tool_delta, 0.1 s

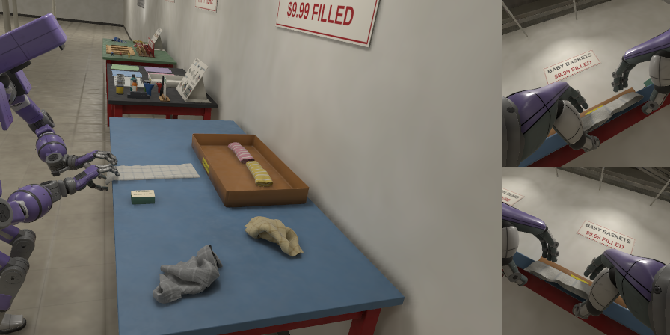R -475 696 1430, 68 46 56, 40 -88 24, 61, tips 15 9 125, 21 84 126, 4 85 125, -12 85 122. L -512 700 1534, 88 47 -2, -47 88 -7, 60, tips 15 -9 124, 21 -84 125, 4 -84 125, -12 -84 122. Base. Camera 694, 5 37 93, 99 -12 0

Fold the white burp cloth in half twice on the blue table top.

R503506508500500500501t500500500i500500500m500500500r500500500 L502494510500500500499t500500500i500501500m500501500r500500500
